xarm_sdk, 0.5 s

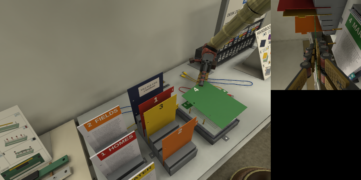R 581 176 166, -44 88 -18, 9 -15 -98, 0. Base. Camera 304 688 630, 67 -36 -65, -58 -80 -15
arm.set_servo_cartesian([581.0, 176.0, 166.5, -100.4, -0.7, 26.8])
arm.set_gripper_position(3)
base.move(0.0, 0.0, 0.0)

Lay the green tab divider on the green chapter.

arm.set_servo_cartesian([597.6, 168.9, 120.2, -97.2, 4.5, 25.7])
arm.set_gripper_position(0)
base.move(0.0, -0.1, 0.0)
